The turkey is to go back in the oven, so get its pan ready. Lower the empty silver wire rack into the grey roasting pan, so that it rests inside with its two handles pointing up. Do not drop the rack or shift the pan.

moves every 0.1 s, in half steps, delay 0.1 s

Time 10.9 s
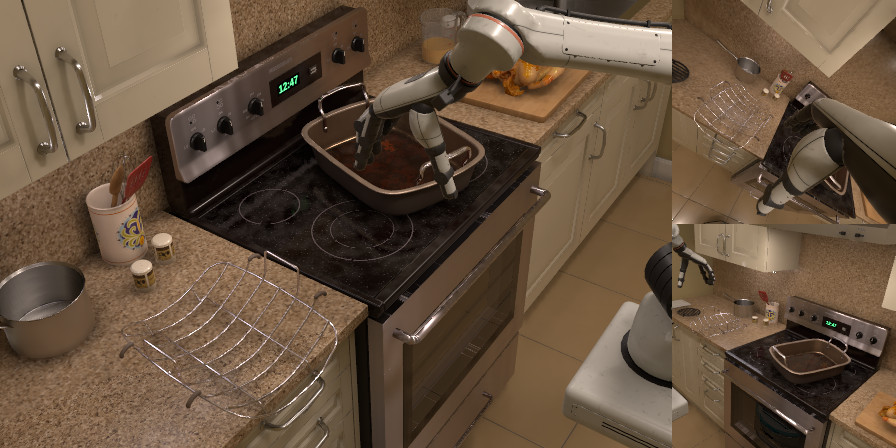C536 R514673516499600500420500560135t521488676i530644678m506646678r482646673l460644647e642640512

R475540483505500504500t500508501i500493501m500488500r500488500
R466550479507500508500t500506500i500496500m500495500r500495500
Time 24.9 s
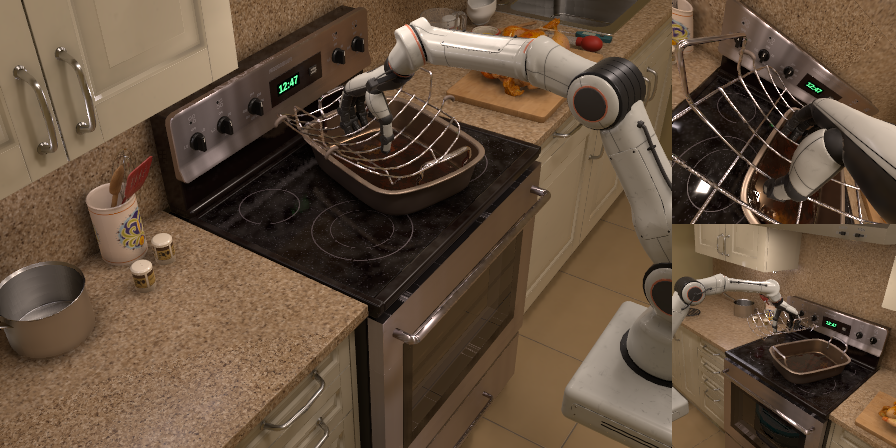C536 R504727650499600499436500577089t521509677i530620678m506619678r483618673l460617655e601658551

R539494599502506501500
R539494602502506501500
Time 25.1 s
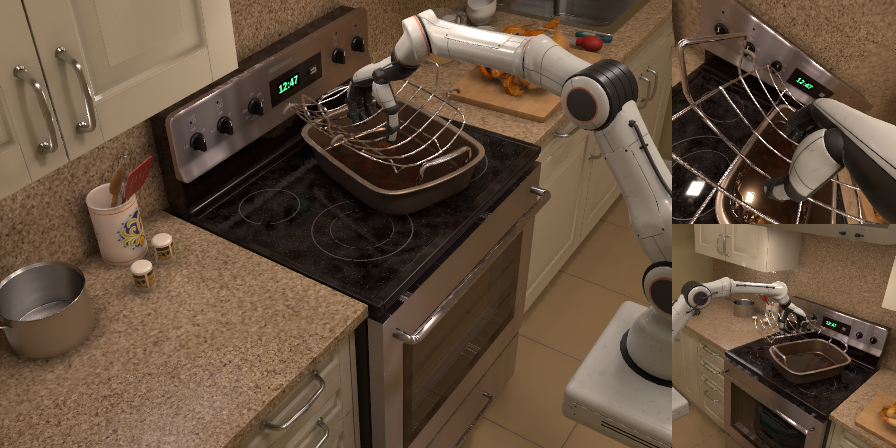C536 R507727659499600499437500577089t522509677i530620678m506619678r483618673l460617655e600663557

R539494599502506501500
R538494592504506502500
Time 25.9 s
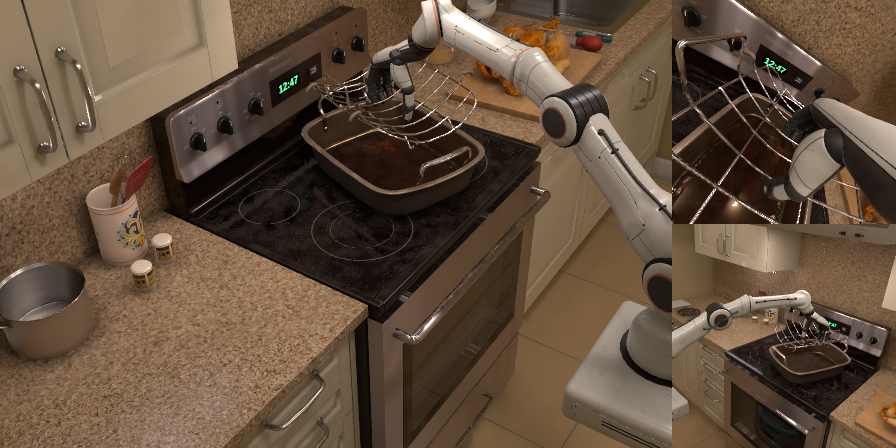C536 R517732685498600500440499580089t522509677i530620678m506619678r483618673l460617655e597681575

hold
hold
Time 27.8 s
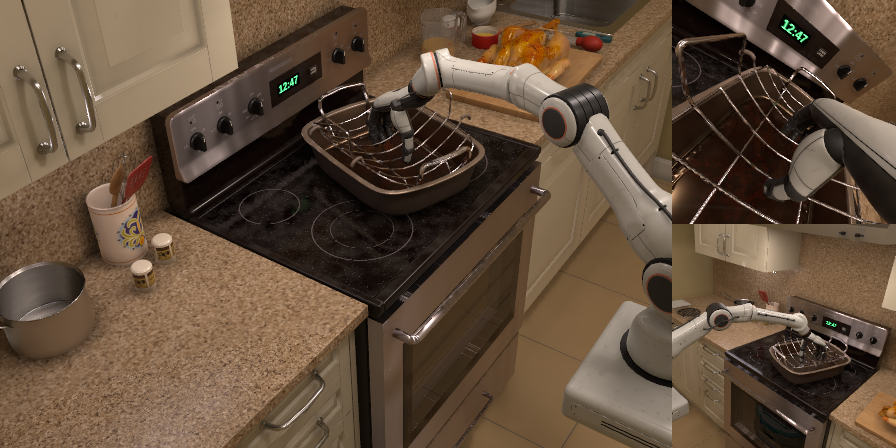C536 R516764686497600500440498580089t522509676i530620678m506619678r483618673l461617655e597682576

R502528496
R501520498
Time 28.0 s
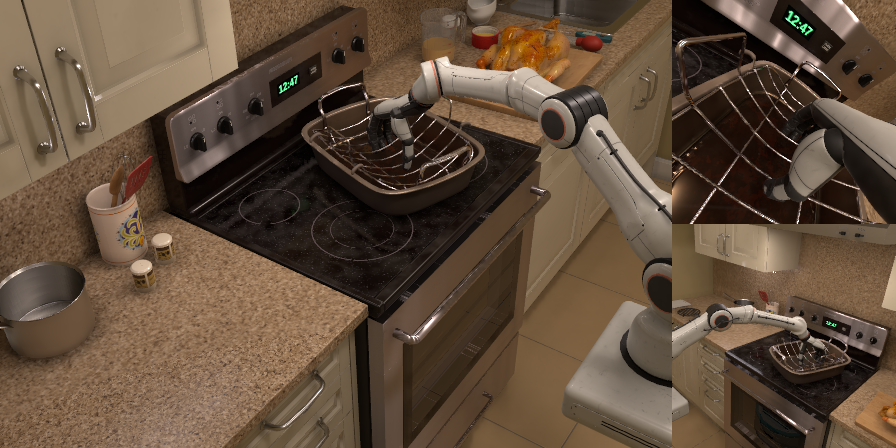C536 R516768685497600500440498580089t522509676i530620678m506619678r483618673l461617655e597683576

R501514498t499525499l502500500
R501512498
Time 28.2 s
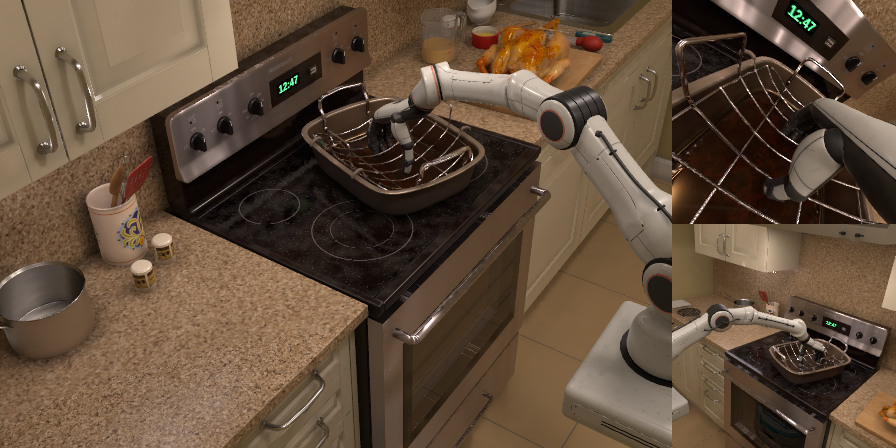C536 R516771686497600501440498580089t521509677i530620678m506619678r483618673l461617655e597684577

R502508496
Rt501526498i500486499r500497500l499499501
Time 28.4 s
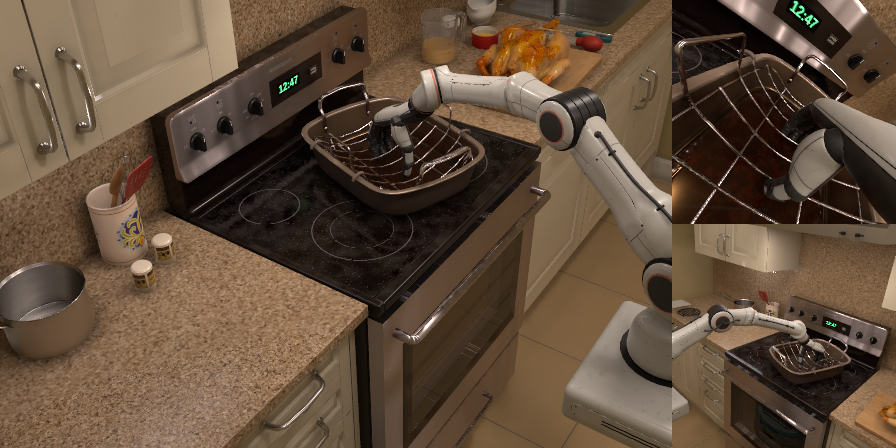C536 R516772685497600500440498580089t521509677i530620678m506619678r483618673l462617655e597684577

hold
R501496498
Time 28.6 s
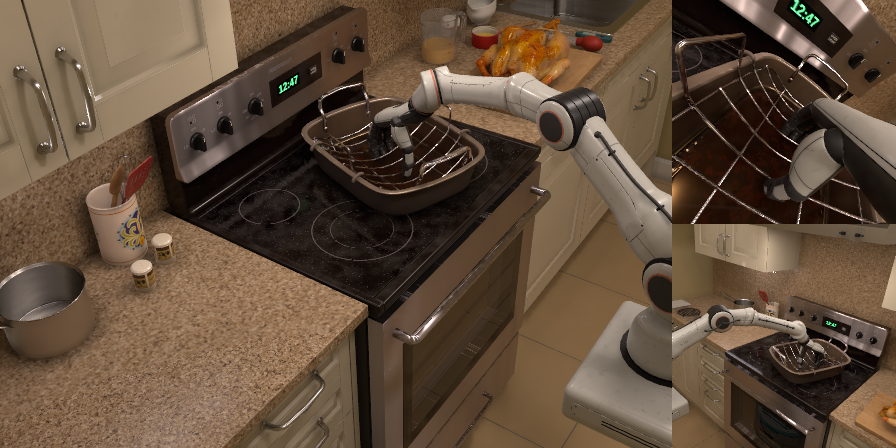C536 R516772685497600500440498580089t521509677i530620678m506619678r483618673l461617655e597684577

hold
R501500498m500493499r500497500l500499500
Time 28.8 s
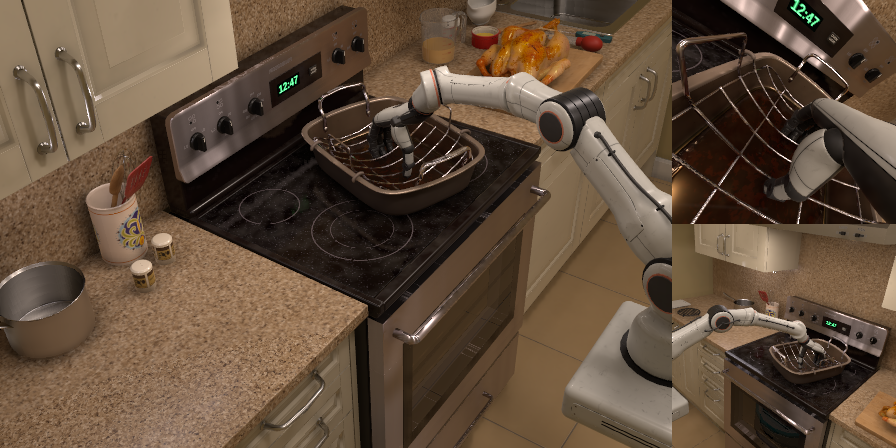C536 R516772685498600500440499580089t521509677i530620678m506619678r483618673l461617655e596684577

Rt501518500i500492500m500497500r500501500l500502500
Rt500504501i500503501m500506501r500508500l500511499
Rt500494500i500510500m500511500r500512500l499514498
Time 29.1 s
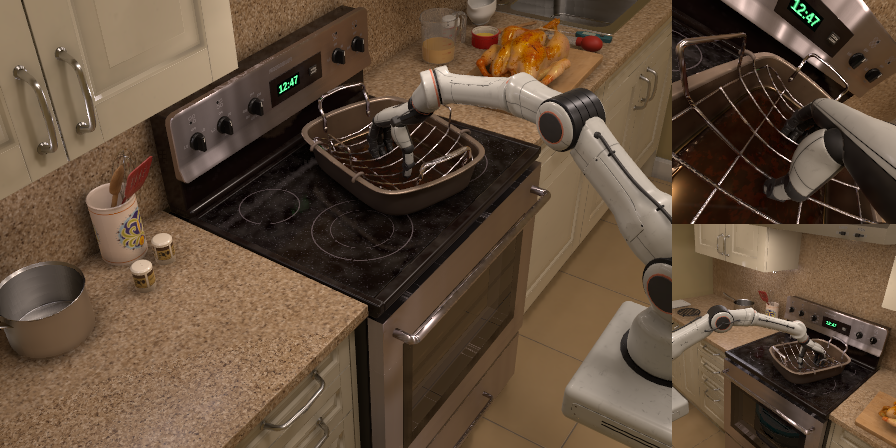C536 R516772685498600500440499580090t521509677i530621678m506621678r483621673l461621655e596685577

Rt500492500i500510500m500511500r500511500l501509499
Rt500491499i500508499
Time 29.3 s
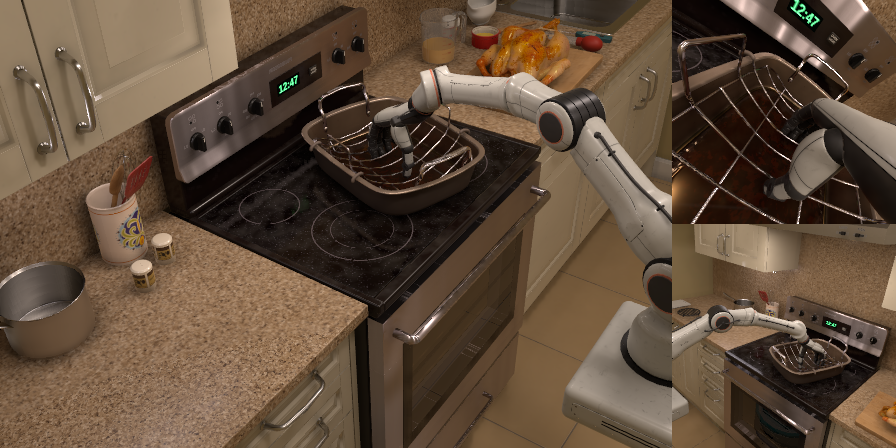C536 R516772685497600500440498580102t521506677i530629678m506629678r482629673l461630654e596685577

Rt500494500i500502500m500502500l500502499
Rt500496500l499503499
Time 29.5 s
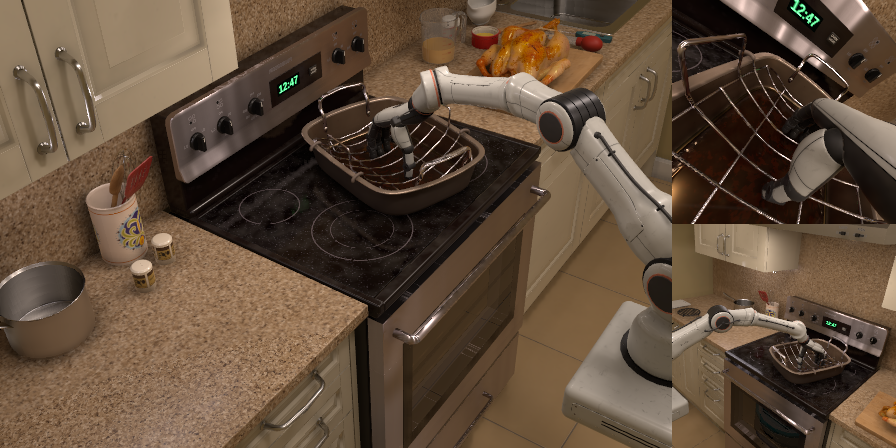C536 R516772685497600500440498580110t521500677i530631678m506631678r482631673l461631653e596684577

R501496498t500495500i500502501m500502500r500503500l499505498
R501480498t500493499i500505500m500505500r500505500l500505498
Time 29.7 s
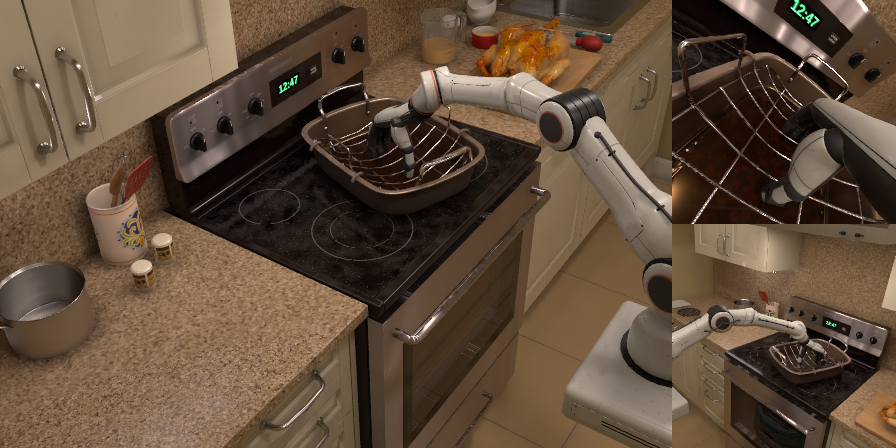C536 R516772685497600500440498580112t521499677i530632678m506631678r482632673l461633653e596684577

R502460496t500496500l500504498
R502436496t500501500
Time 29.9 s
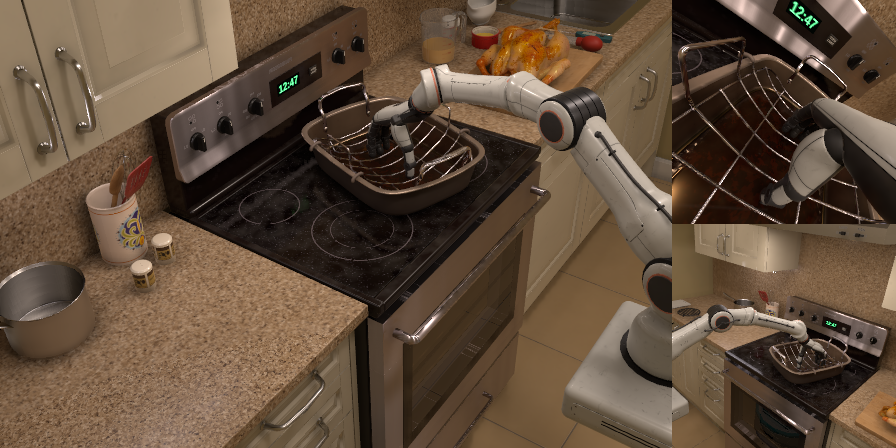C536 R516768685497600501440498580120t521494676i530635678m506635678r482636673l461636651e597683576

R503422495
R504404493l500499500
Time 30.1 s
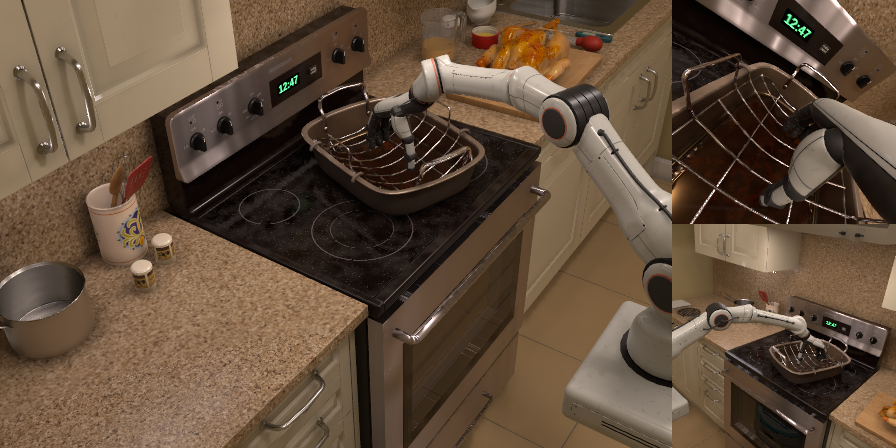C536 R516760685497600501440497580118t521497677i530636678m506636678r482636673l461637651e598680575

R507396490l500499501
R509392486l500498501
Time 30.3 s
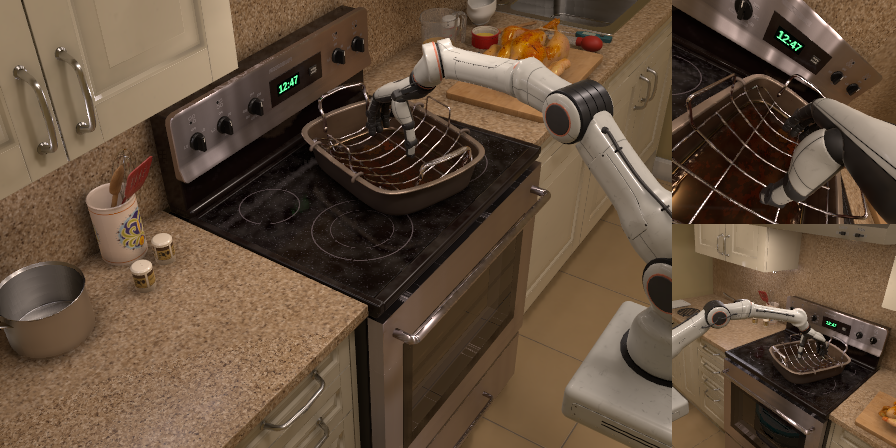C536 R517746684497600501440497580117t521497676i530636678m506636678r482636673l461637651e599677573

R515394478l500499501
R524398465l500501500
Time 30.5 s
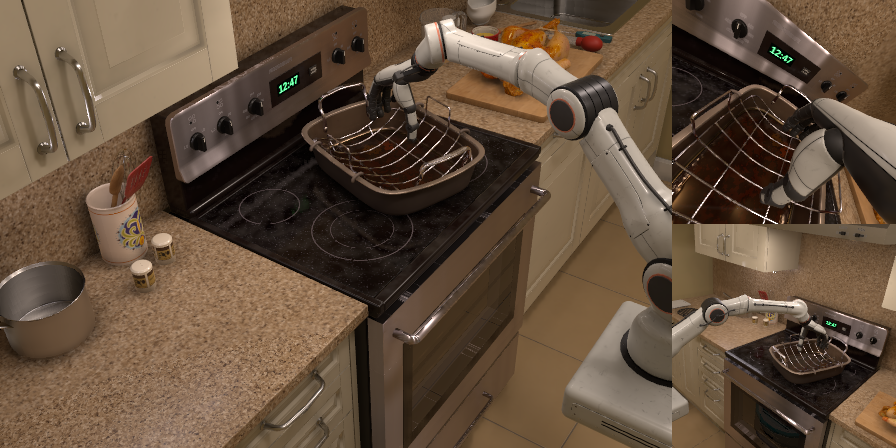C536 R519734681497600501440497580117t521497676i530636678m506636678r482636673l461636651e600674571

R534404454
R542420441
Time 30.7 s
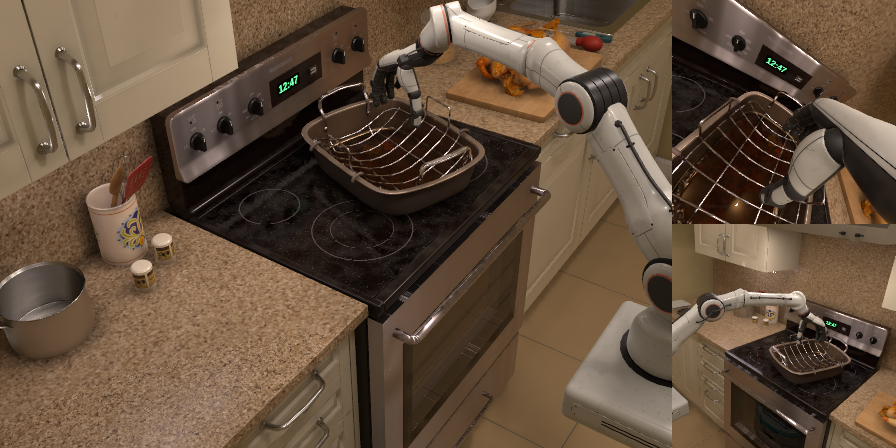C536 R522726678497600501440497580117t521497676i530636678m506636678r482636673l461636651e604667566

R546440433
R545456435
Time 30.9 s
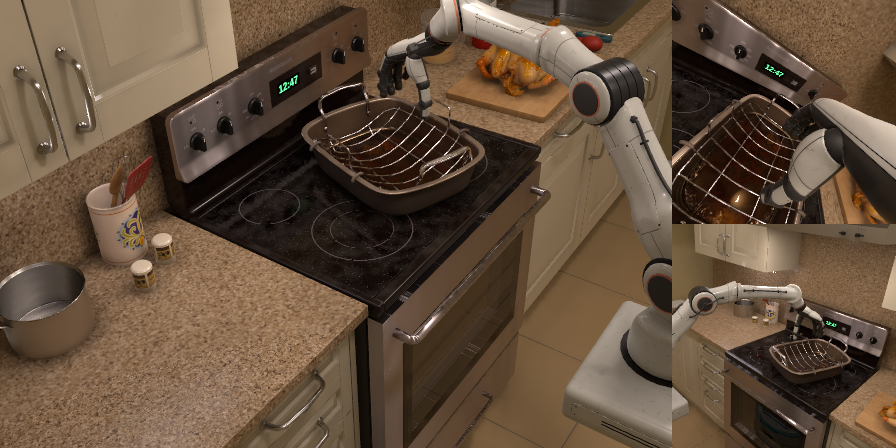C536 R528718669496600502440496580117t521497676i530636678m506636678r482636673l461636652e608659558

R538470445
R529482459
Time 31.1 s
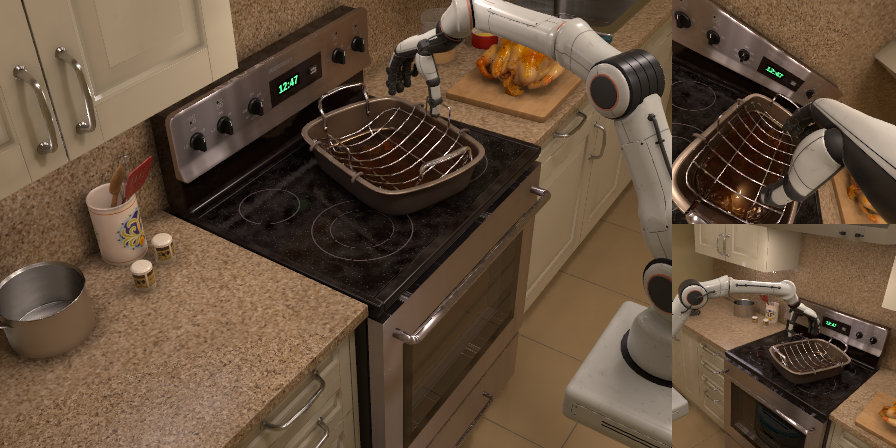C536 R532716664496600502440496580117t521497676i530636678m506636678r482636673l461636652e612654552

R519490469
R511496483
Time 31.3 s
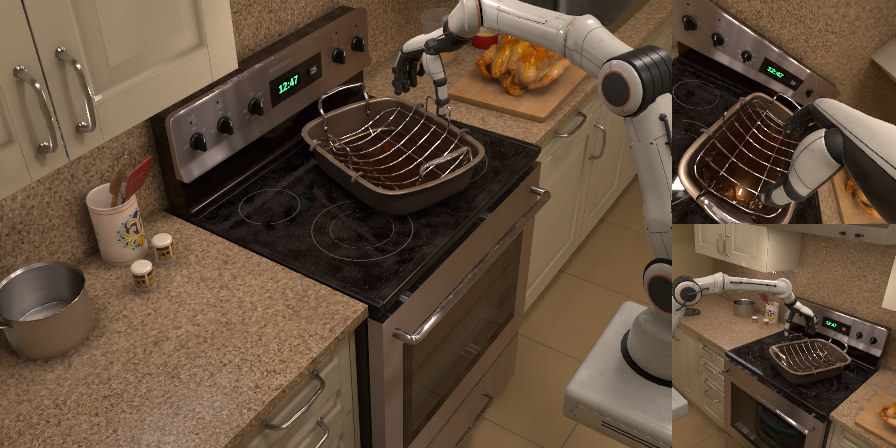C536 R534715661497600501440497580117t521497676i530636678m506636678r482636673l461636652e614652549

hold
hold
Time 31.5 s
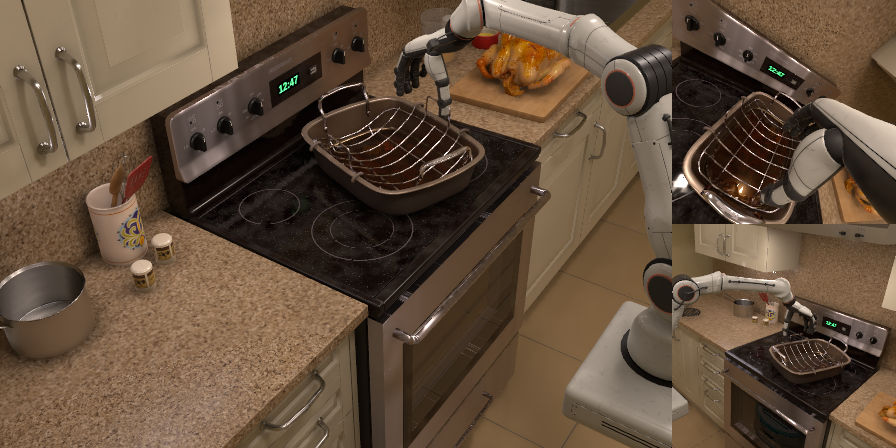C536 R534715661497600501440497580117t521497676i530636678m506636678r482636673l461636652e614651549

hold
hold
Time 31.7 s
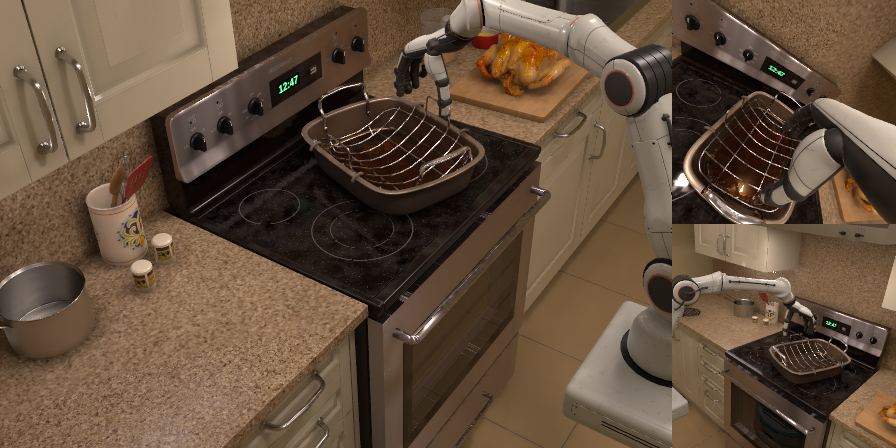C536 R534715661497600501440498580117t521497676i530636678m506636678r482636673l461636652e614652549

hold
hold
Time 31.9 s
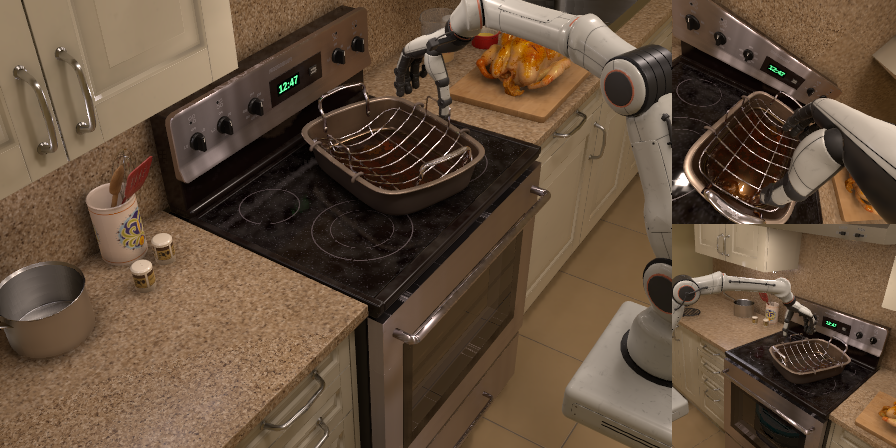C536 R534715661497600501440498580117t521497676i530636678m506636678r482636673l461636652e614652549

hold
hold
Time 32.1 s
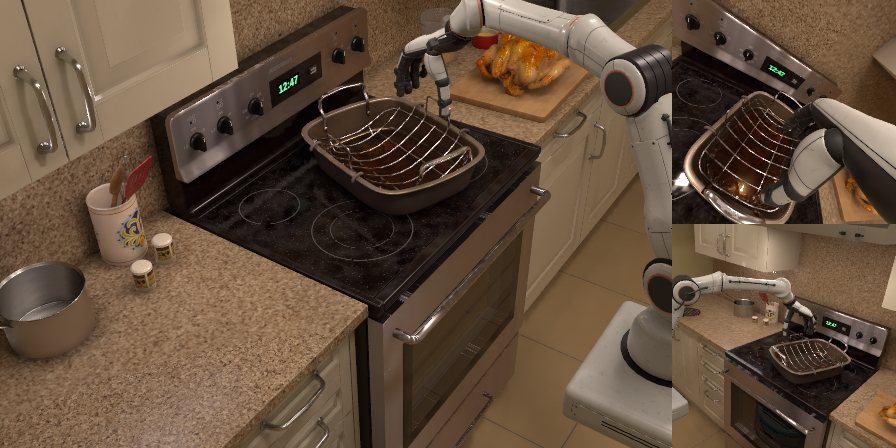C536 R534715661497600501440498580117t521497676i530636678m506636678r482636673l461636652e614652549

hold
hold
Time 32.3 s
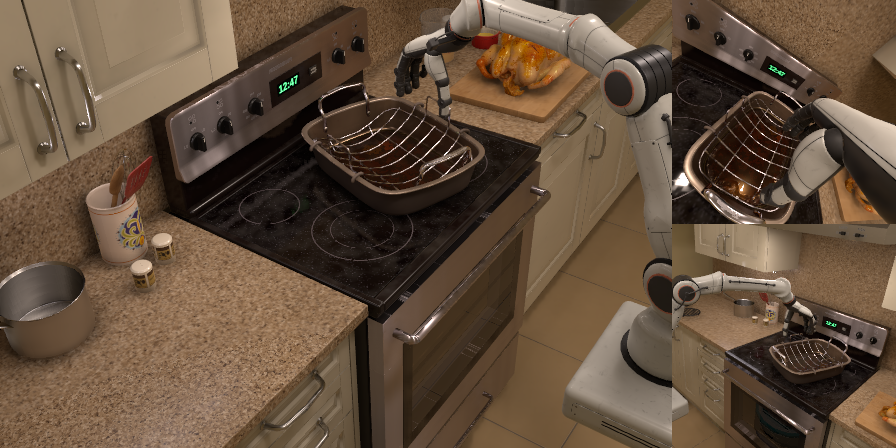C536 R534715661497600501440498580117t521497676i530636678m506636678r482636673l461636652e614652549

hold
hold
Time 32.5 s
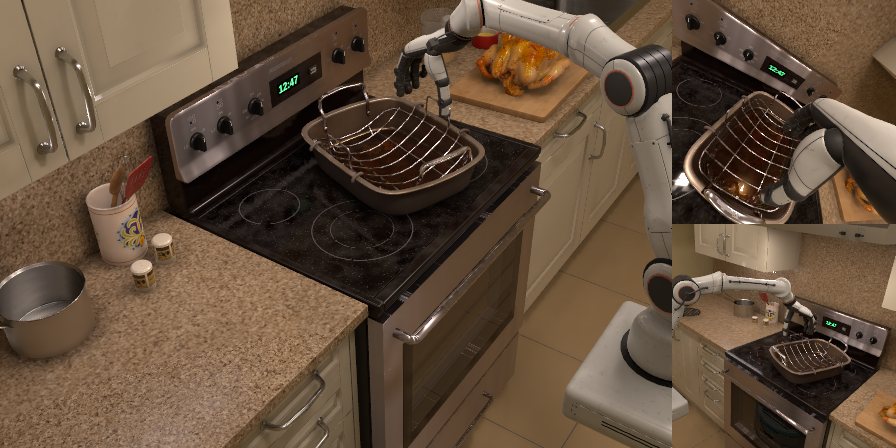C536 R534715661497600501440498580117t521497676i530636678m506636678r482636673l461636652e614652549

hold
hold
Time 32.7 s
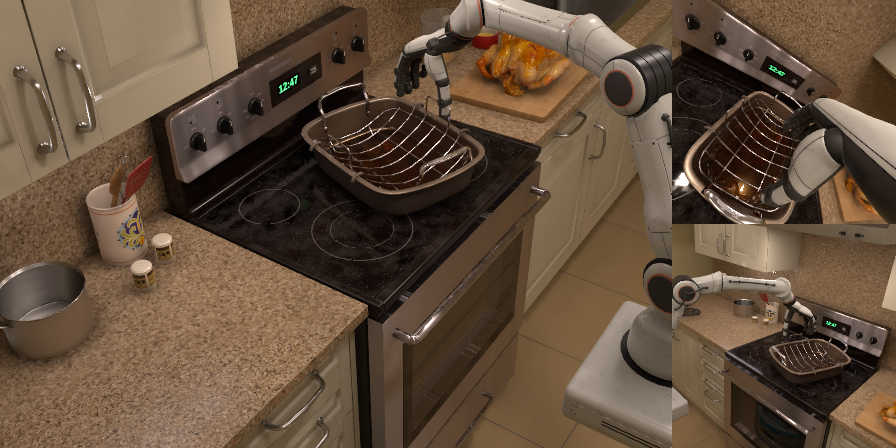C536 R534715661497600501440498580117t521497676i530636678m506636678r482636673l461636652e614652549

hold
hold
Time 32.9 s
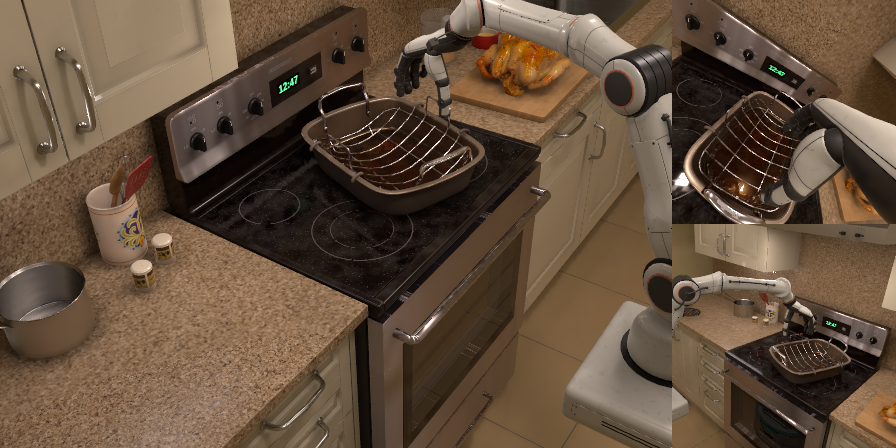C536 R534715661497600501440498580117t521497676i530636678m506636678r482636673l461636652e614652549

done
